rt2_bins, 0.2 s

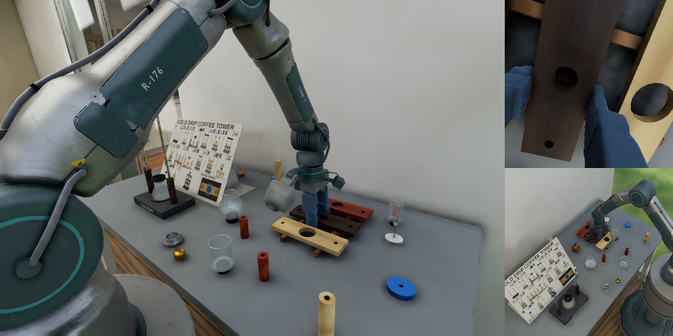R 588 -113 18, -1 -4 -100, -98 19 0, 58. Base. Camera -23 -320 423, 79 51 -34, 52 -85 -7

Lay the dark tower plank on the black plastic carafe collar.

0 128 128 128 128 128 128 117 128 128 128
